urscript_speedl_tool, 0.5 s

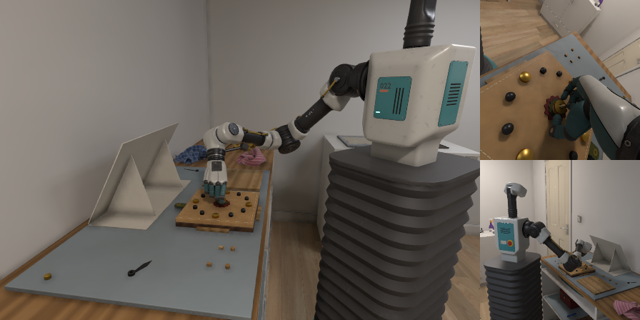R -64 384 817, -1 100 1, 8 1 -100, 20, tips 17 22 107, 17 71 108, 6 43 74, -10 40 66, -21 39 59. Base. Camera 434, 0 28 96, 100 0 0

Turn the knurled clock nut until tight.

speedl(in_tool([0.000, 0.003, 0.003, 0.00, 0.01, -0.64]), a=5)
rq_move(224)
set_thumb([0.000, 0.003, 0.000])
set_index([0.002, -0.012, -0.001])
set_middle([0.000, 0.000, 0.000])
set_ring([0.000, 0.000, 0.000])
set_little([0.000, 0.000, 0.000])
set_base([0.000, 0.000, 0.000])
